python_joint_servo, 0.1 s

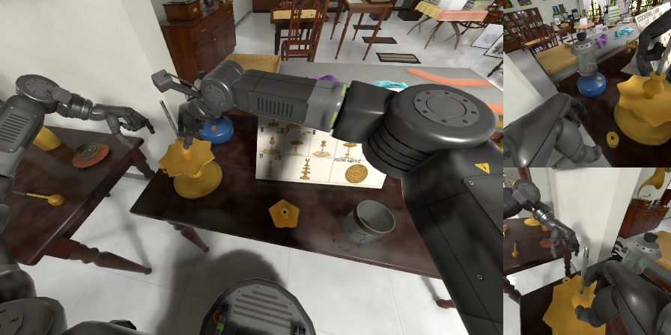R joints 110 -9 -92 69 95 -44 49, 477 294 188, -32 38 -87, 77 64 0, 25, tips 15 19 124, 15 75 125, 6 43 74, -10 41 64, -22 40 58. L joints 61 74 -32 72 109 -80 -19, 508 482 140, -14 -38 -91, -94 34 0, 43, tips 15 -7 124, 15 -87 125, 6 -43 74, -10 -41 66, -22 -39 60. Torso joints 167. Base. Camera 169 22 499, 60 16 -78, 21 -98 -4
right.servo_j([1.916, -0.155, -1.599, 1.197, 1.661, -0.769, 0.861])
right.gripper.move(0.025)
right.move_thumb(0.015, 0.019, 0.124)
right.move_index(0.015, 0.075, 0.125)
right.move_middle(0.006, 0.043, 0.074)
right.move_ring(-0.010, 0.041, 0.064)
right.move_little(-0.022, 0.040, 0.058)
left.servo_j([1.061, 1.285, -0.551, 1.254, 1.906, -1.403, -0.338])
left.gripper.move(0.043)
left.move_thumb(0.015, -0.007, 0.124)
left.move_index(0.015, -0.087, 0.125)
left.move_middle(0.006, -0.043, 0.074)
left.move_ring(-0.010, -0.041, 0.066)
left.move_little(-0.022, -0.039, 0.060)
torso.move(0.167)
base.move(0.000, 0.000, 0.000)

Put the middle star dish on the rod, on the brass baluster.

right.servo_j([1.922, -0.083, -1.550, 1.204, 1.708, -0.824, 0.777])
right.move_thumb(0.015, 0.020, 0.124)
right.move_middle(0.006, 0.043, 0.073)
right.move_ring(-0.010, 0.041, 0.065)
right.move_little(-0.021, 0.039, 0.059)
left.servo_j([1.061, 1.285, -0.552, 1.255, 1.905, -1.403, -0.337])
left.move_index(0.016, -0.086, 0.125)
left.move_ring(-0.010, -0.041, 0.067)
left.move_little(-0.021, -0.039, 0.060)
